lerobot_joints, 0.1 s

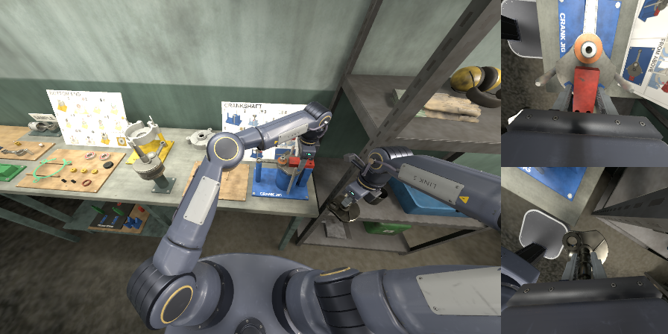R joints 72 11 65 116 146 -61 -24, 353 -326 457, 0 0 -100, 55 -83 0, 23. L joints -27 75 47 42 122 -93 147, 519 -172 465, 0 0 -100, 100 -2 0, 48. Torso joints 554. Base. Head 4 51. Camera 49 2 997, 63 5 -78, 7 -100 0
{"right_j1.pos": 72.0, "right_j2.pos": 10.6, "right_j3.pos": 65.1, "right_j4.pos": 116.1, "right_j5.pos": 145.8, "right_j6.pos": -61.0, "right_j7.pos": -23.9, "right_grip.pos": 21, "left_j1.pos": -26.6, "left_j2.pos": 74.7, "left_j3.pos": 47.4, "left_j4.pos": 42.0, "left_j5.pos": 122.2, "left_j6.pos": -92.8, "left_j7.pos": 146.9, "left_grip.pos": 43, "t1.pos": 553.8, "forward.pos": 0.0, "left.pos": 0.0, "turn_left.pos": 0.0, "pan.pos": 4.0, "tilt.pos": 50.9}

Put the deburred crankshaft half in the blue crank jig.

{"right_j1.pos": 72.6, "right_j2.pos": 5.9, "right_j3.pos": 67.8, "right_j4.pos": 114.0, "right_j5.pos": 151.1, "right_j6.pos": -64.0, "right_j7.pos": -27.4, "right_grip.pos": 0, "left_j1.pos": -26.4, "left_j2.pos": 74.4, "left_j3.pos": 47.4, "left_j4.pos": 42.6, "left_j5.pos": 122.1, "left_j6.pos": -92.4, "left_j7.pos": 147.4, "left_grip.pos": 49, "t1.pos": 554.1, "forward.pos": -0.1, "left.pos": 0.0, "turn_left.pos": 0.0, "pan.pos": 4.0, "tilt.pos": 50.9}
